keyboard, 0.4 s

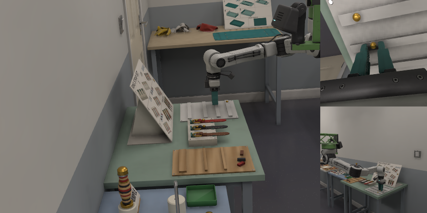R 206 783 2039, 0 100 0, -4 0 -100, 20. Base. Camera 805, -3 36 93, 100 9 0

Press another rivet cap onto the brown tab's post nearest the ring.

> x20
